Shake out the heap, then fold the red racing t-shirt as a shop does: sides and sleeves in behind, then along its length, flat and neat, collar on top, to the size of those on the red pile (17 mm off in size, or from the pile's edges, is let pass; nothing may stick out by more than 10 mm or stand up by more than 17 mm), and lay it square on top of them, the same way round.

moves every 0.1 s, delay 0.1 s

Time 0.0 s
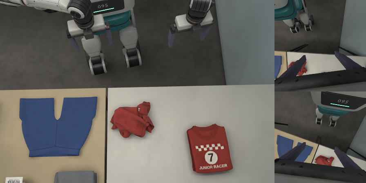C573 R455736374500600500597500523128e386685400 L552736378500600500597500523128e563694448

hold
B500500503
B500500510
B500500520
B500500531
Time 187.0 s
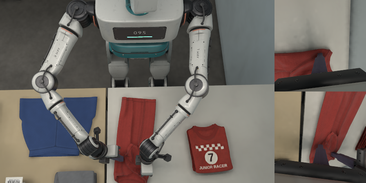C573 R481805259542589484591458506000e410728329 L506809244492593465503466406000e558725323

R500493489e508494496
R499496483
R499499479
R499500478
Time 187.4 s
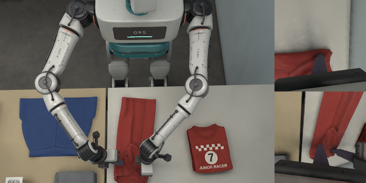C573 R481803252542589484591458506000e416727327 L506809244492593465503466406000e558725323

R499504478
R499507479
R500509486
R500511494
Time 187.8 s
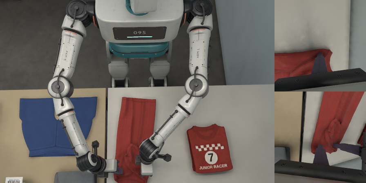C573 R481805244542589485591458506000e428730324 L506809244492593465503466406000e558725323

R500511498
R500508498
hold
hold
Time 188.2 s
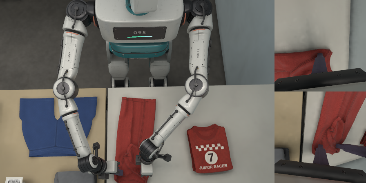C573 R481808243542589484591458506000e430732324 L506809244492593465503466406000e558725323

R499502500
hold
R499501500
R498501500 L501501500
R497501500 L502501499
R495501500 L504501499
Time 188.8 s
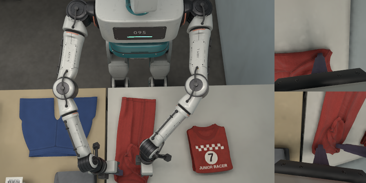C573 R480809243542589484591458506000e429732324 L506809244492593465503466406000e558725323

R493501500 L505501499
R493501501 L505500499
R493502501 L505500499
R494501500 L504501499
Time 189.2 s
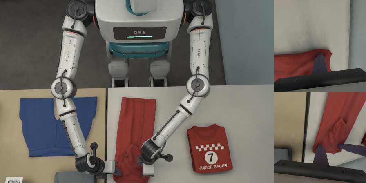C573 R478809244542589484591458506000e427732324 L508809244492594466503466406000e560725323

R496501500500500500500 L503501499
hold
R499501500
hold
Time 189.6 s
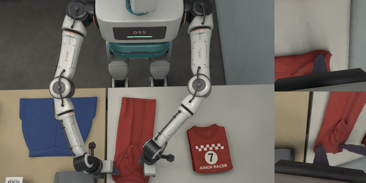C573 R476809244543589484590458506000e426732325 L509809244492593466503466406000e560725323

hold
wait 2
R499494500 L500496500
R499487501 L500490500
R500481502499498501500 L500484501
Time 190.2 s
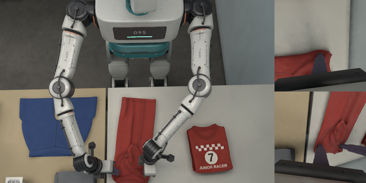C573 R476807244542589484591458506000e424731325 L509808244492594466503466406000e561724323

R501478504499495502510 L500480504501500500510
R501477508498491503508e491482500 L502477508501501500508e512481498
R500478513497488504512 L505476514502501499513
R500479517497487505500 L508477521502501499500
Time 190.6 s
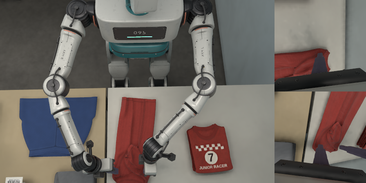C573 R476797247540590486591462516005e419724325 L510799246492594466503467406000e567716322

R500482520497487505507 L510479525502501500515
R500486522497487505500 L511482527503501500500
R499489523497487505514 L509487528503502500503
R499493523497486505500 L506493528503502500500e519488505
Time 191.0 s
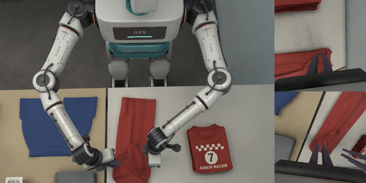C573 R476790256535593488589471536020e412719328 L515790258492595470501470405021e579709324

R500496523497486505500 L505498528503501500500e514489504
R501499524497487505500 L504500529503501499500
R501500525497487505504 L503501530503501499503
R502501526497487505500 L503500530503502500500
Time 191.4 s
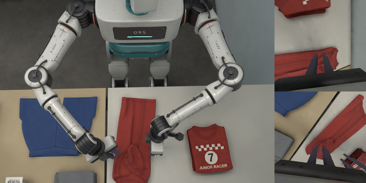C573 R476789266530595490581480555024e406716330 L517789270492596473499473404024e585705326

R502500527497487505500e492492504 L503500531503502500500e509498503
R503500529498487506500 L503500532503501500500e511494505
R503500529498487506503 L503500533503501500503
R504500530497487505500 L502500533503501500500
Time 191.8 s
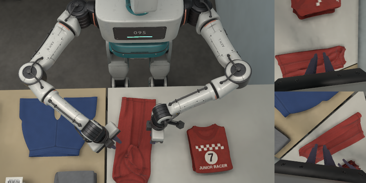C573 R477789279524597491569490571027e403713332 L518788284491597477497476403027e591703329

R504500531497487505500 L501501533503502499500
R505500532497487505500 L501500532503502499500
R506500532497487505503 L501500532503501500504
R505500532497487505500e500492501 L501500531503501500500e504495503
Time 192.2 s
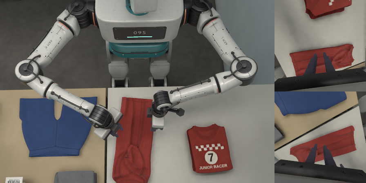C573 R479789293518598490554499584030e401711334 L519789299491598481494480402031e595702330

R505500532498487505500e501491500 L501500530503501499500e502494502
R506500533498487505500 L500501529503501499500e501497501
R506501533497487505500 L499503527502501500500e502498501
R506504533497488505500 L499507526
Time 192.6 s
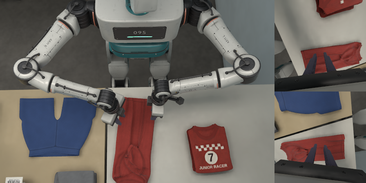C573 R481789307512598488536507593030e402708333 L519789312492598484493484402031e596700331

R506508533498490504500 L498511526
R507514533499491504500 L497516525
R508520533499491504500 L496520524
R508522530498492503500 L496520522
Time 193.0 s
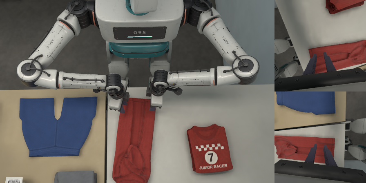C573 R484793322508599486520512597030e407710330 L518795324492598484492484402031e593704329

R507521526498493502500 L497517518
R506516520499495502500 L498513513
R504511514500496501500e512503495 L498510509
R502505507e506499498 L499505505
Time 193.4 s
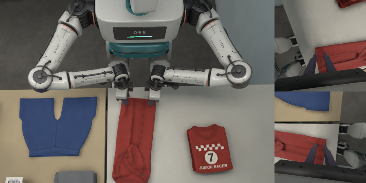C573 R487801333506599484510515598030e414714327 L517802331492598485493484402031e590708328

Re502501499
R500501500500500500500
hold
hold
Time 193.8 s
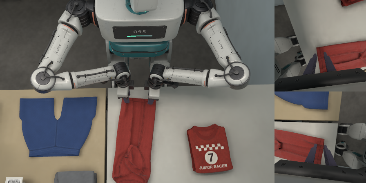C573 R488802334506599484509516598030e414714326 L516802332492598485492484402031e590708327

hold
R499501500 L500502499
R499504500 L501504499
R498507501 L502506499
R497508500 L503508499
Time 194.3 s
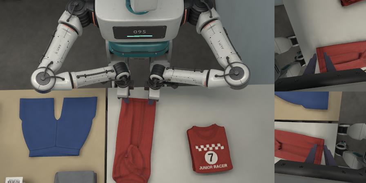C573 R487804334506599484509515598030e414715327 L517804331492598485492484402031e590709327

R498509500 L502510500
R499511500 L501511500
R499511500 L501511500
R500509500 L501509500
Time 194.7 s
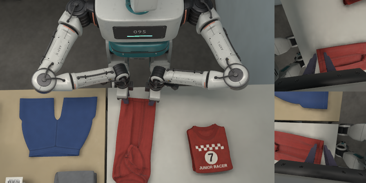C573 R486808334506599484509515598030e414718327 L518808331492598485492484402031e590712327

R500507499 L500507500
R500505500 L500505500
hold
R500504500500500500503
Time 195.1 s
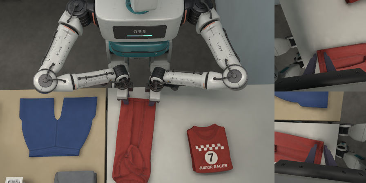C573 R486810334506599484509515598030e414719327 L518810331492599485492484402031e590713327

R500504500500500500503
hold
hold
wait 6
R499504501496500501500 L500504499496500500500
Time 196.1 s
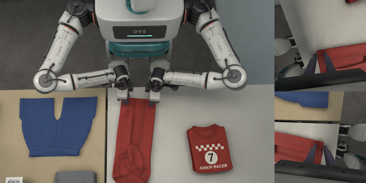C573 R486810333506599484509516598032e414719327 L518810331492599485492484402031e590713327

R500503501493501501494 L500503499493500501496
R500503500495501500495 L500503499494500501500
R500504499497500499490 L499504498497500501492
R500504498498500500500 L499504495497500501500
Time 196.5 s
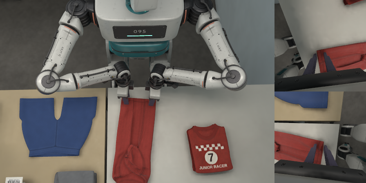C573 R486809334505597477509522597029e416720326 L518810332492597479492478403024e589714327

R499504494497500500490 L499503492496499501492
R499503493496500500500 L499503491496499501500
R499502494496500500496 L499502494496500501496
R499502493496500500500 L499502493495500501500
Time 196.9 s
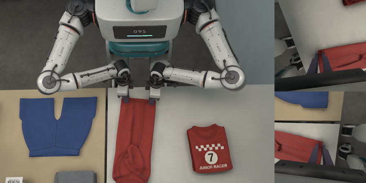C573 R486810333505596473509526596013e417720326 L518810331491596475493474404013e589714327

R500502494496500500495 L499502495496500501496
R500502493495501500500 L499502494496500501500
R500501497496500500497 L500501496496500500497
R499501498497500501500 L500501496496500500500
